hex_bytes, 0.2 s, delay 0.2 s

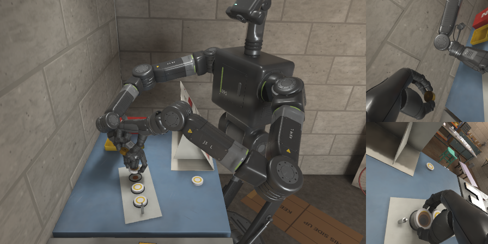R -183 694 853, -8 100 0, 96 7 -27, 41, tips 15 19 124, 24 75 126, 6 74 125, -10 42 59, -21 41 54. L -165 468 661, -43 90 -11, 78 31 -55, 18, tips 15 -29 124, 24 -62 125, 6 -63 124, -10 -43 56, -22 -42 51. Base. Camera 750, 1 49 87, 100 -3 0

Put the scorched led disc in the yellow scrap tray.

8E06B162983E6F5AB9BCA8068217F38017F28008017EE7F98018047F18008008008057FB7FE800800800F84800800800800800800800800800800800800800800800800800800
